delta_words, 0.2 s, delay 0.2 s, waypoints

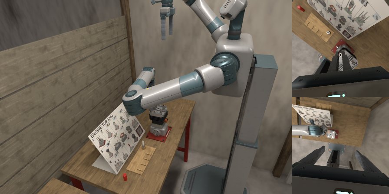R 120 272 1228, 0 100 0, 41 0 91, 128. L -13 713 1073, 0 100 0, -43 0 90, 13. Base. Camera 977, -3 50 86, 100 6 0

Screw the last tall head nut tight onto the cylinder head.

R right 0 tipaway 0 L right 17 down 10 away 30 ccw 24 close 13
